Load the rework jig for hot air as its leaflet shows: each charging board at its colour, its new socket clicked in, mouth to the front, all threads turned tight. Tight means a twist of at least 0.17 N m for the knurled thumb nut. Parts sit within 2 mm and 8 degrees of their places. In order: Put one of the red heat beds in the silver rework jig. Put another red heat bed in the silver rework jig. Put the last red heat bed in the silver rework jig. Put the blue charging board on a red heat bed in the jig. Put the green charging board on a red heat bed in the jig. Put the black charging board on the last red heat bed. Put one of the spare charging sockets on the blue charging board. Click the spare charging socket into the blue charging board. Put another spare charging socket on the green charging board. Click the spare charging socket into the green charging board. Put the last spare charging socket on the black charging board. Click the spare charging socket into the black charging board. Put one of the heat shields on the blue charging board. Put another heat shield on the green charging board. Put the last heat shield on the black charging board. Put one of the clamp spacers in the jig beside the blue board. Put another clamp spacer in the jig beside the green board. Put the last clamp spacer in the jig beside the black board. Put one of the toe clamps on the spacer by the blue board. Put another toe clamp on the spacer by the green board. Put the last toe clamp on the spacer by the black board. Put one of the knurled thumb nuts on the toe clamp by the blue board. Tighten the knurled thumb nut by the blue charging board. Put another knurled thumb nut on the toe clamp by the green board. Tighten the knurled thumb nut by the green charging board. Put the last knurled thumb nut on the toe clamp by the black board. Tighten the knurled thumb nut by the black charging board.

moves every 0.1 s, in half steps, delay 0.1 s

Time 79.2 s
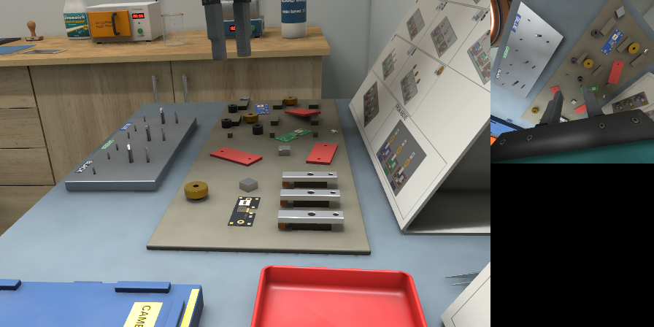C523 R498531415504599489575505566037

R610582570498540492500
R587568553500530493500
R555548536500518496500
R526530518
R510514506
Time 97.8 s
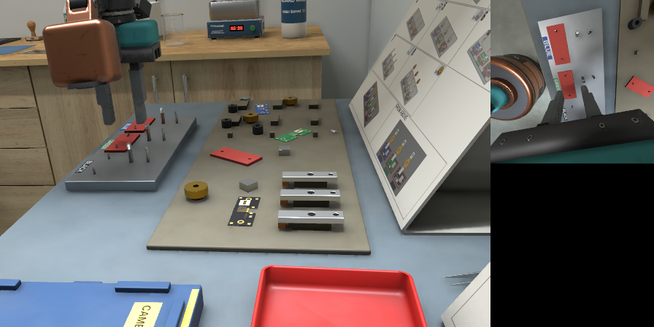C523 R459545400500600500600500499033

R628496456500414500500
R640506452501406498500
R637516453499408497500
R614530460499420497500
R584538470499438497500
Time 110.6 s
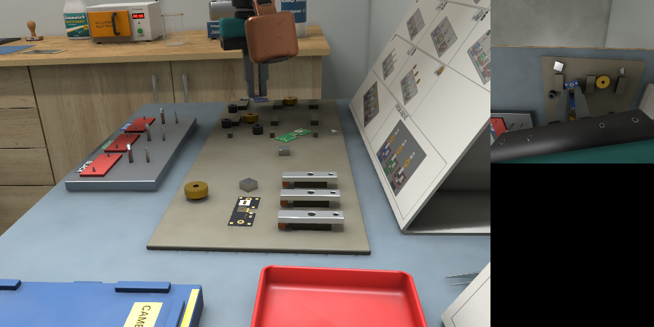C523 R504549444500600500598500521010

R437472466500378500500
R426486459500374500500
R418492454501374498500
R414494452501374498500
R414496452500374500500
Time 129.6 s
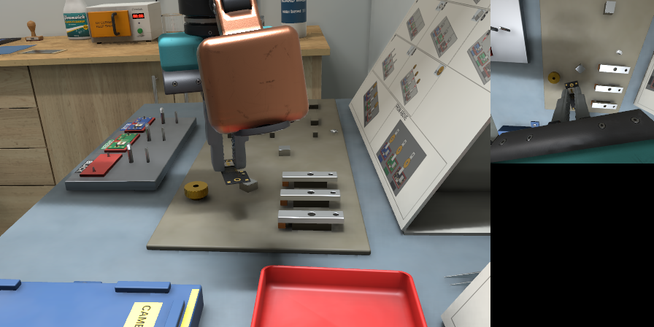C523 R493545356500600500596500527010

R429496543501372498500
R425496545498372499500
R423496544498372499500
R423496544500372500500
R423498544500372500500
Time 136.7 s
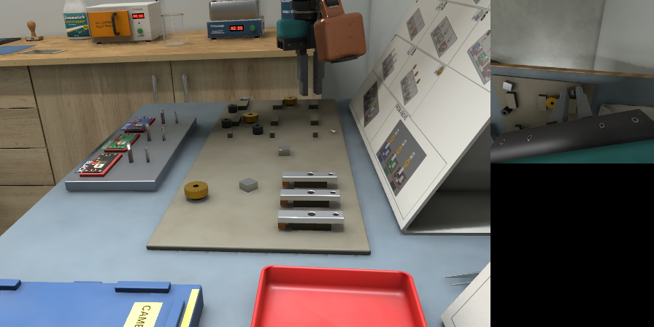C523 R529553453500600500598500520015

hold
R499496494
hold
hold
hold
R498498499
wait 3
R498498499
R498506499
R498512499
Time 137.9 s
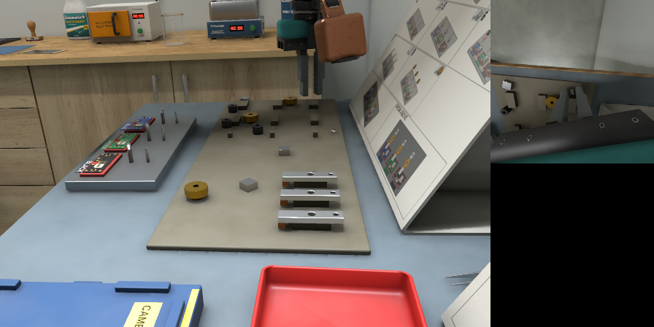C523 R529553452500600500598500520015

R498516499
R498514499
hold
hold
hold
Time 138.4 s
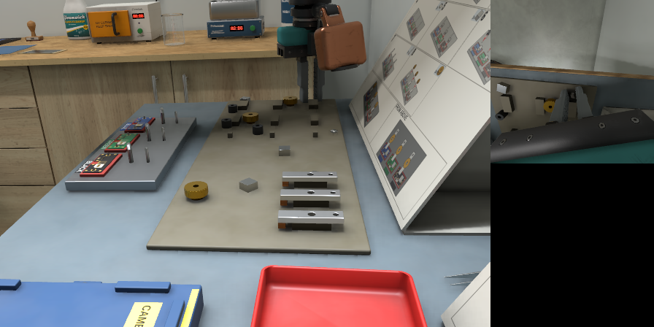C523 R529556452500600500598500520015

R497500498502500501497
hold
hold
R499500497500500500497
hold
R499500497500500500497
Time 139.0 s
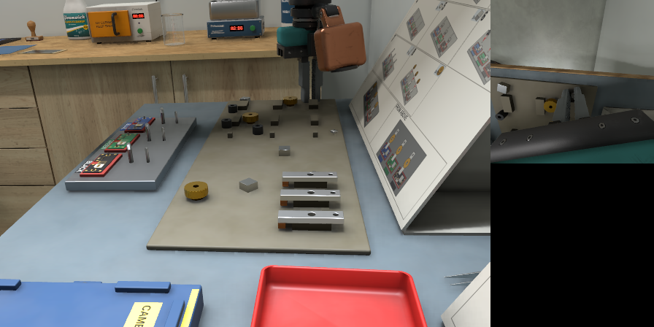C523 R529556452500600500598500520010

hold
hold
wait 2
R497488498
R493476496500502500500
R476454490
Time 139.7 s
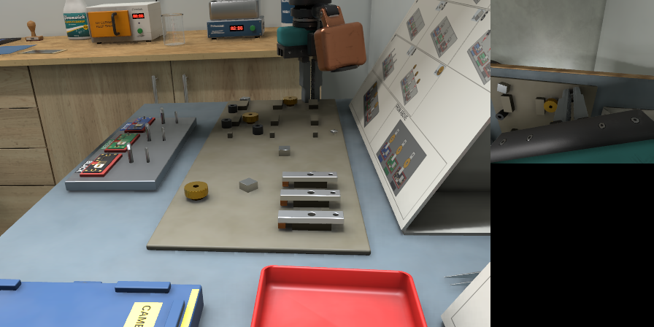C523 R529556452500600500598500520007

R452436480501506498500
R418436466501508498500
R392448455500512500500
R373470448500514500500
R366486443500516500500
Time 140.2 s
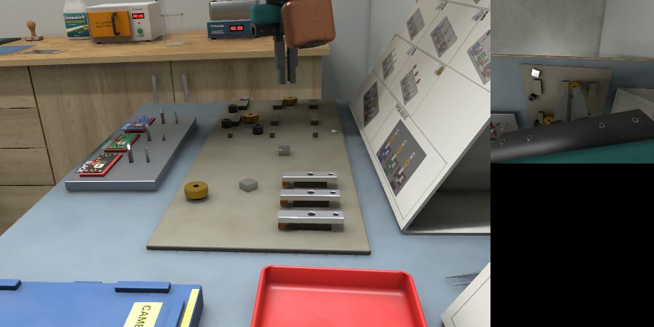C523 R515545447500600500599500515007

R361494443500516500500
R361496443499516502500
R361496443499518502500
R361496443499518502500
R360496442500518500500
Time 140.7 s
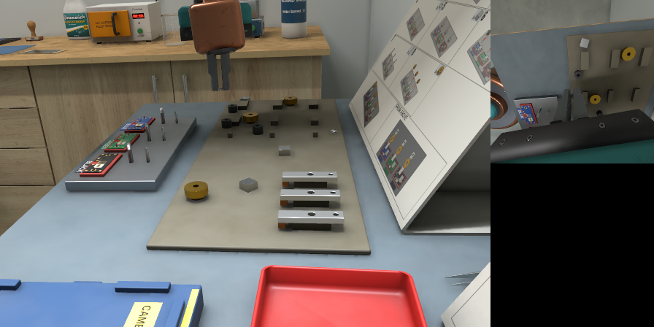C523 R486545435500600500600500502007

R362498446500516500500
R373504450499514502500
R391512456499510502500
R421524468499506502500
R450532479499504502500
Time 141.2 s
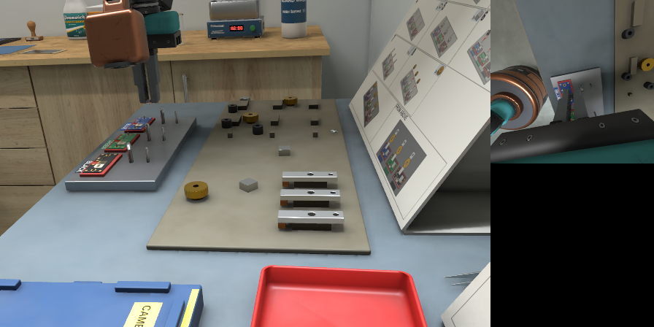C523 R460546424500600500600500492007

R476530490
R489524495
R497512498500500500500
hold
hold
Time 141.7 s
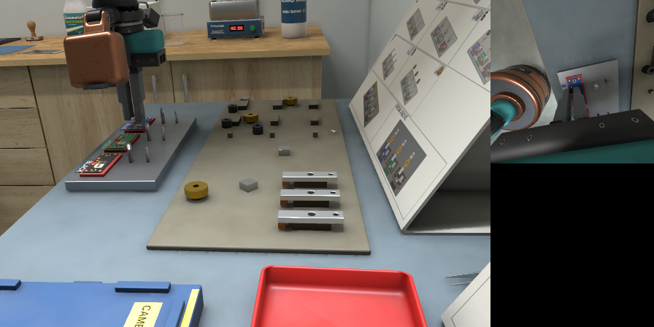C523 R455551422500600500600500490007

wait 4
R497500501
R497502501
R498506499
R498506499
hold
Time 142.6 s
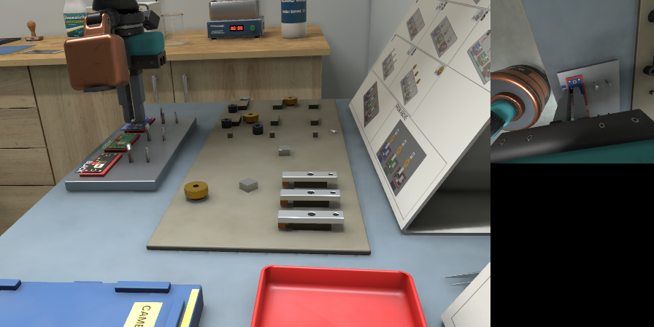C523 R455552422500600500600500490007

hold
hold
R498500499500500500505
hold
hold
hold
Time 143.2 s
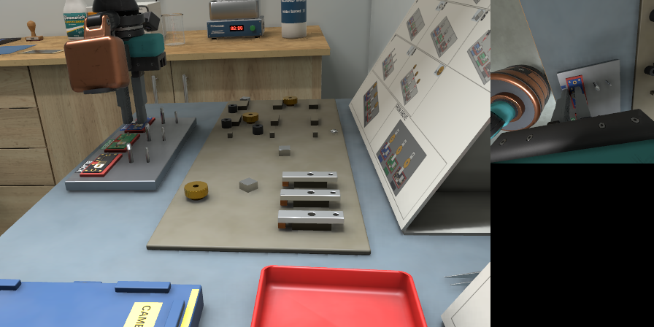C523 R455553422500600500600500490012

R500496500
R500490500
R499488497
R496488491
R496492488
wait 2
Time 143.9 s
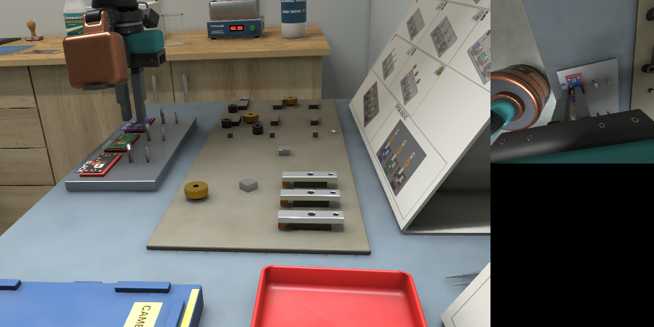C523 R455551421500600500600500491012

hold
R498498499500500500488
hold
hold
hold
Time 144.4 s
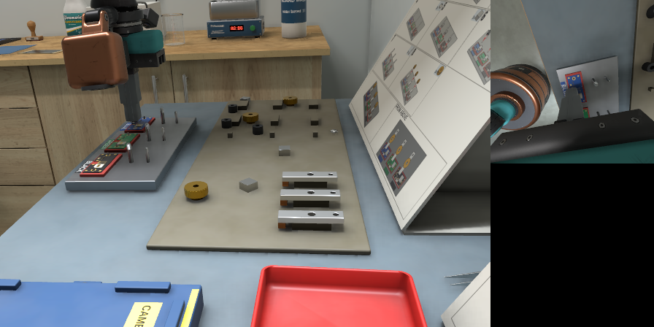C523 R455551421500600500600500490000

R498500499
R498502499
R498506499
R498508499
R498510499
R498514499
R498516499
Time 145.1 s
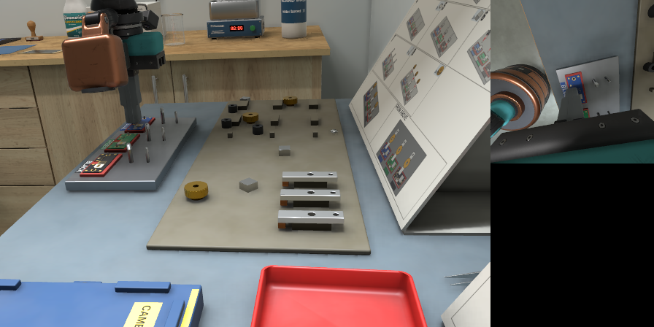C523 R455552421500600500600500490000

hold
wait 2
R498506499
R498500499
R498496499
R497492501
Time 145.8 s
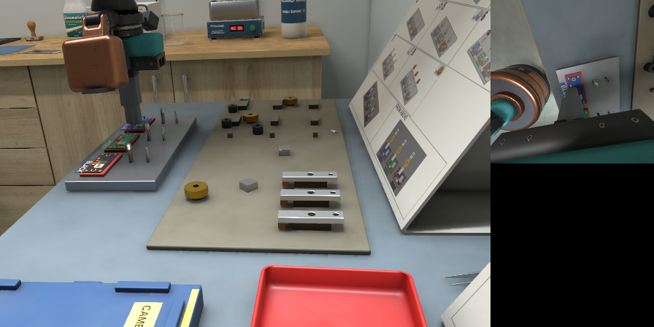C523 R455552421500600500600500490000

R498492503
R499492506501500498512
R499496506
hold
R499498502500500500500
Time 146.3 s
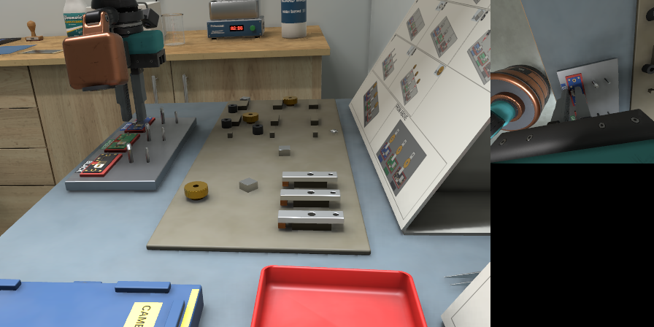C523 R455552422500600500600500490012

hold
R498500499
R498504499
R498506499
R498504499
R498502499
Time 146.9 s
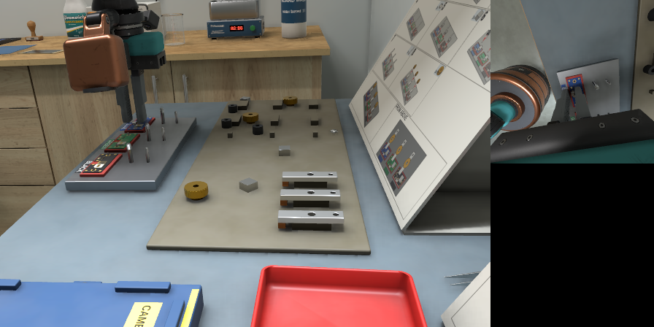C523 R455552422500600500600500490012

hold
R498498499500500500497
hold
R498498499500500500497
hold
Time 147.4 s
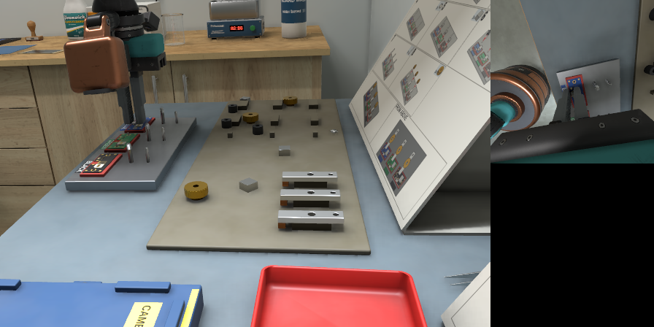C523 R455553422500600500600500491008

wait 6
R498500499
hold
hold
R500498500
R500494500
R498492499
R497492501
hold
R498496499
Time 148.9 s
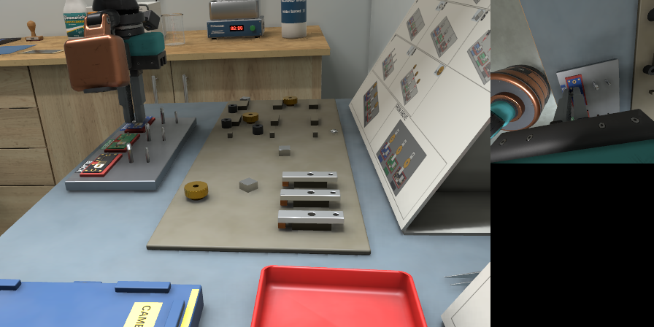C523 R455552422500600500600500491007

R498496499
hold
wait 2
R498500499
R498502499
R498504499
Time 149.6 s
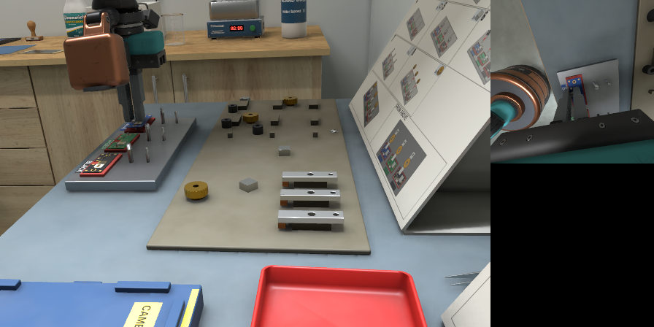C523 R455552422500600500600500491007

R498504499
hold
R498500499500500500505
hold
hold
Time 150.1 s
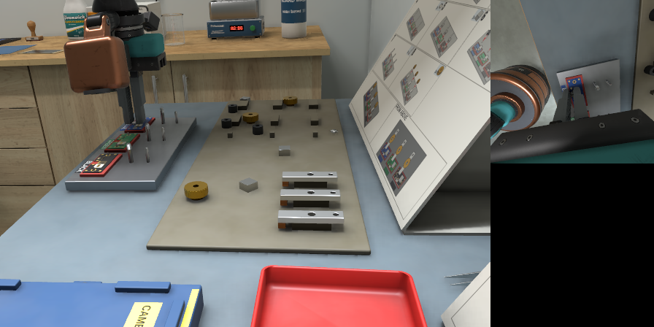C523 R455553422500600500600500491012

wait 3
R500488500500498500500
R501476498500492500500
R508458498500472500500
R518450494500446500503
R533460492500414500500
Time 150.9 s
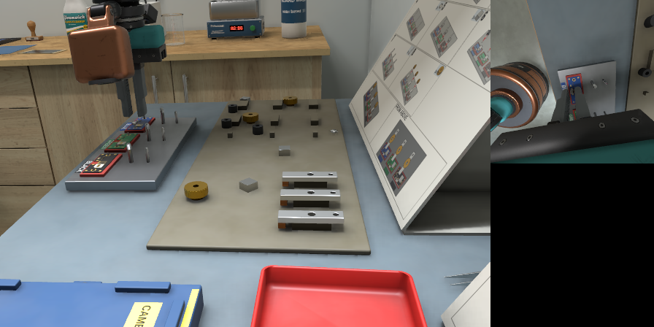C523 R456549422500600500600500499012

R548474490500390500500
R564490488501374498500
R577496486501370498500
R590498483501368498500
R601496480501368498500
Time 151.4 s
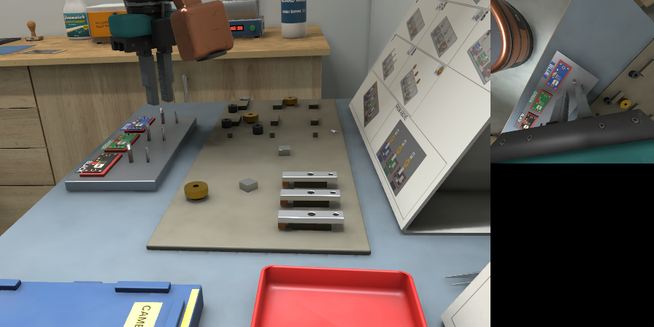C523 R468545420500600500568500573015

R607498479501368498500
R607498479501368498500
R607498479501368498500
R607498479501368498500
R607498479501368498500
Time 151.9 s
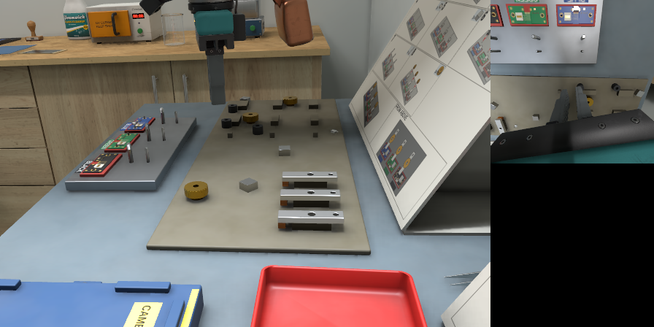C523 R491545416500600500477500597015

R607498479499368497500
R607498479499368497500
R607498479500368500500
R599498481500368500500
R590500483500368500500
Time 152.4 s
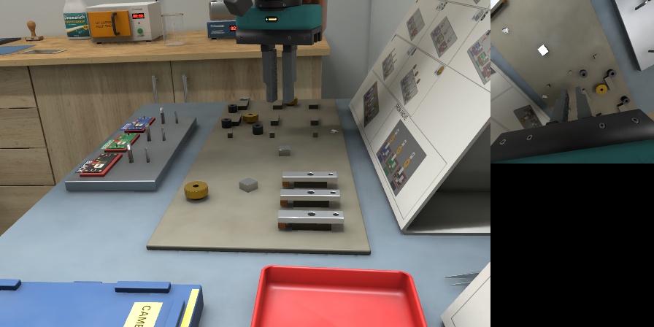C523 R514545412500600500407500536015

R575508485501370498500
R562516487500374500500
R546530491500392500500
R532538494498416499500
R515538498498448499500
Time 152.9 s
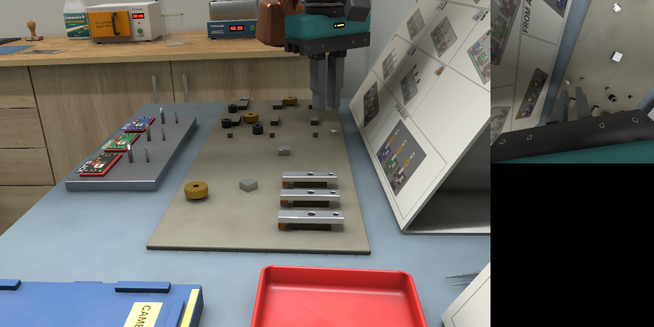C523 R529548409500600500414500449015

R506526499
R500512500500492500500
hold
hold
hold
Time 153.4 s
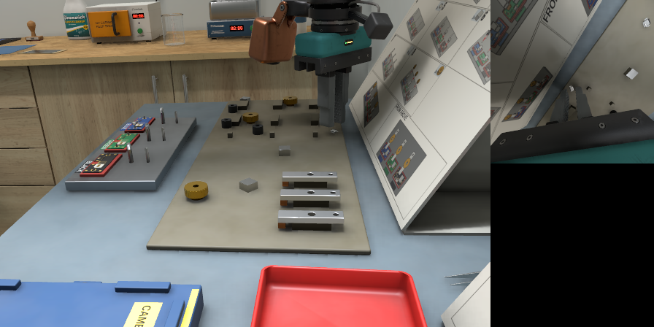C523 R531553409500600500424500435015

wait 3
R497500501
hold
R499506502
R500512500
R498516499
R498514499
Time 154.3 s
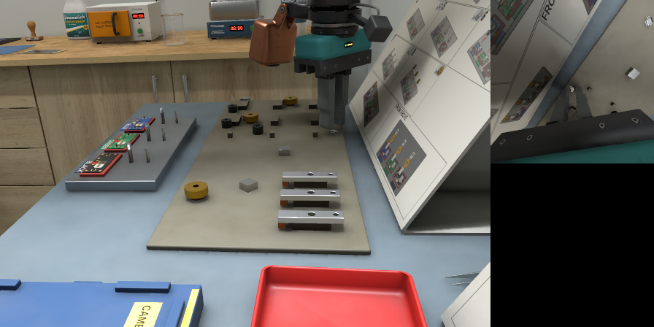C523 R531554409500600500424500436015

R497508501
hold
hold
R497500501500500500497
hold
R497500501500500500497
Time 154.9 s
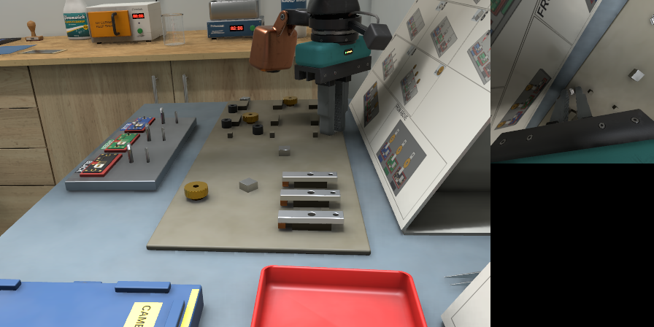C523 R531556409500600500424500436012

hold
R498500499500500500497
hold
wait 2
R496490500
R488478500500502500500
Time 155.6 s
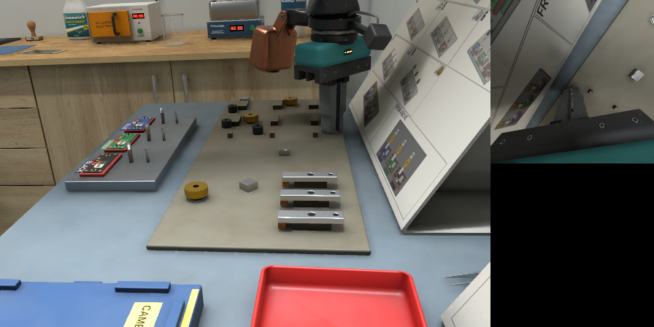C523 R530556409500600500424500436007

R469456497500508500500
R442438495500514500500
R408436493501524498500
R381450490500532500500
R363470491500540500500
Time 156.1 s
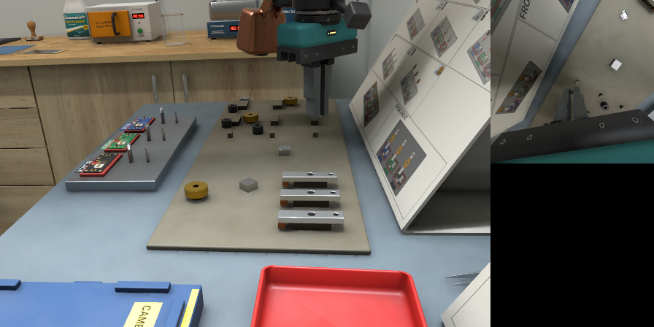C523 R523548408500600500419500441007

R355484488500544500500
R353494487500546500500
R351496486500548500500
R353496487502548501500
R352496489502546501500
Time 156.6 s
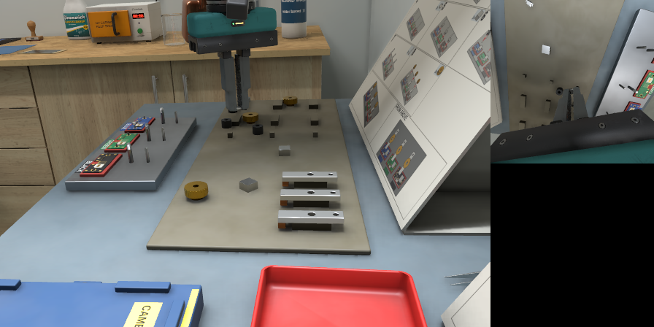C523 R493545405501600500405501469007

R353496487502544501500
R356498489499542502500
R371504489499536502500
R393512491499528502500
R427524493500518500500
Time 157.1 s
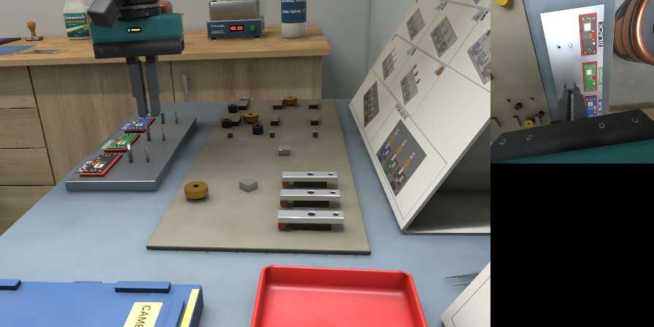C523 R463545403500600500400500501007

R457532497500510500500
R479532499
R493524500
R497512501
R498504499
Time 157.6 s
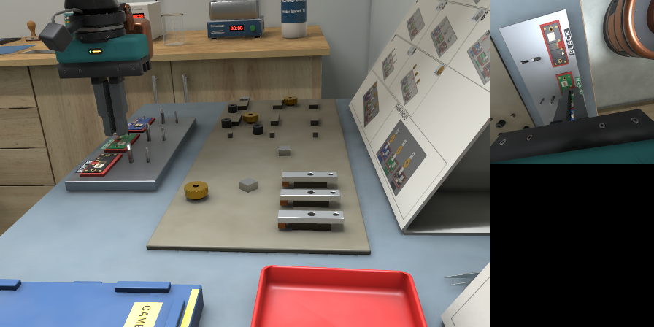C523 R453551402500600500400500510007

hold
hold
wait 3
R497498501500502500500
hold
R499502502
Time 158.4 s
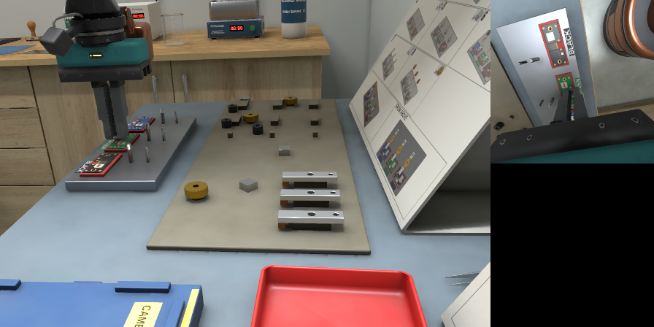C523 R453552402500600500401500510007

R500506500
hold
hold
hold
R497500501500500500505
hold
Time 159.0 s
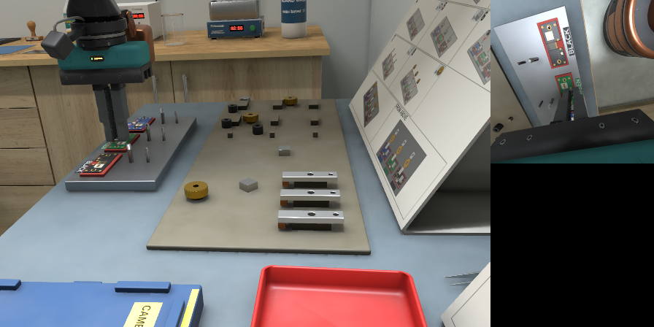C523 R453553402500600500401500510007

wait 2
R498498499
R498494499
R498488499
R498488496
R497490493
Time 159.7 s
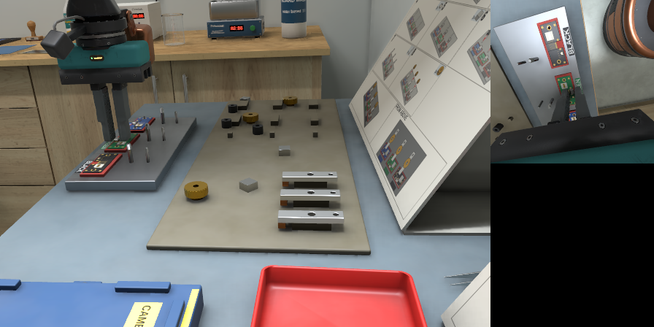C523 R453553402500600500401500510012

hold
hold
R498498499
R498498499500500500488
hold
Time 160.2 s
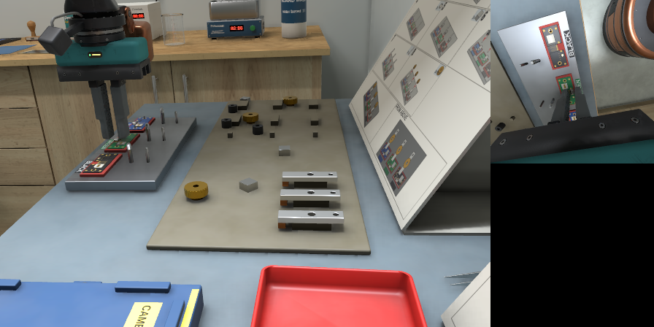C523 R453551401500600500401500510012

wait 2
R498500499
R498502499
R498506499
R499508502
R499510502
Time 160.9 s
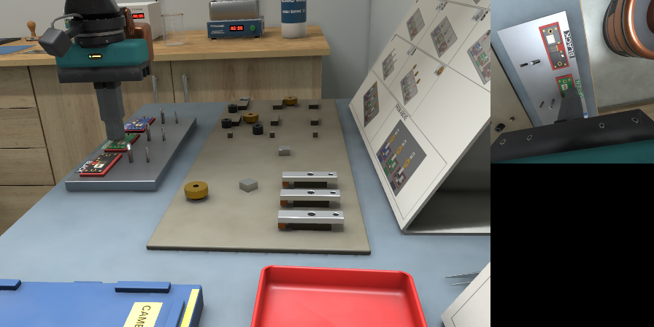C523 R453552401500600500401500510000

R499514502
R500516500
hold
hold
R497514501
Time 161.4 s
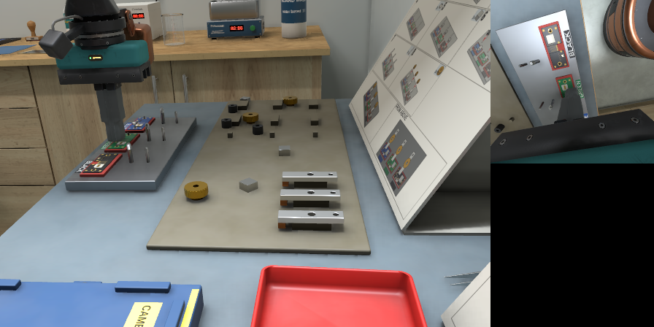C523 R453552401500600500401500510000

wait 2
R497508501
R497500501
R497496501
R497492501
R498492503
R499494506501500498512
R499496506
hold
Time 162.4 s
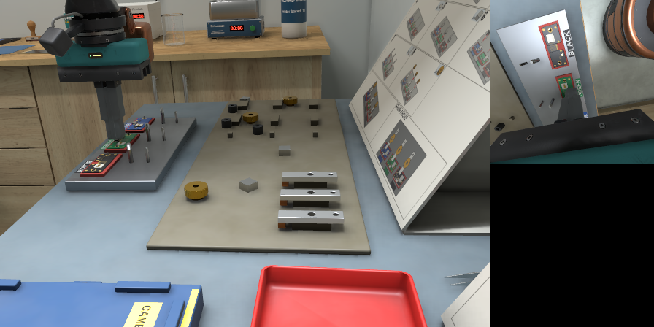C523 R453552402500600500401500510001

hold
hold
R500500500
R500504500
R500506500
R497506501
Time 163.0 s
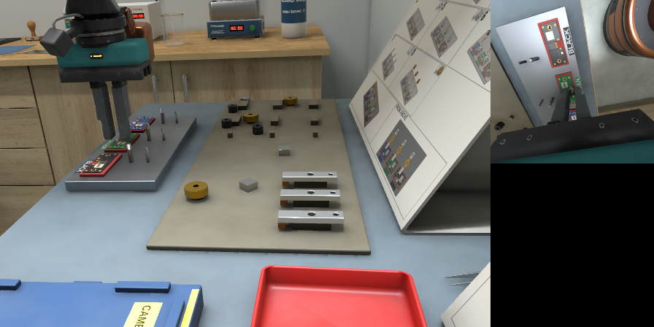C523 R453552402501600500401500510012

hold
hold
R498500499500500500497
hold
R498500499500500500497
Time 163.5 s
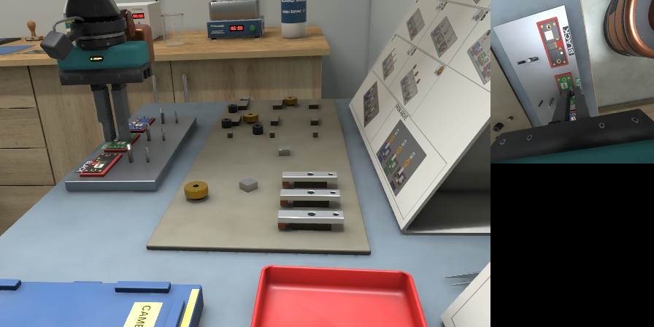C523 R453553402501600500401501510009

hold
hold
hold
R498496499500500500497
R498494499
R498492499
